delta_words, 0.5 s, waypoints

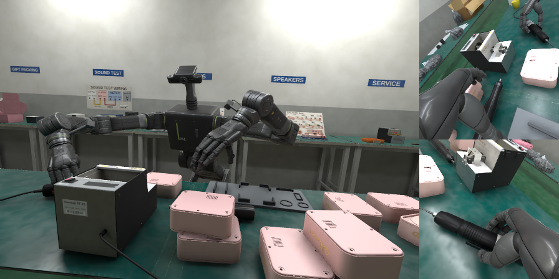R -409 275 613, 26 96 14, 47 0 -88, 41, tips 16 20 124, 21 76 126, 4 76 125, -13 76 121, -28 75 109. L 20 169 564, -16 98 8, 79 8 61, 96, tips 15 22 118, 21 -115 119, 4 -116 120, -13 -116 117, -29 -113 96. Base. Camera 303, 1 17 98, 100 -5 0

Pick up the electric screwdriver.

R left 1 up 45 ccw 1 close 15t500517496i500490499m500498500r500498500l500498500 L right 0t500499500i500500500m500500500r500500500l500499499 B500500500
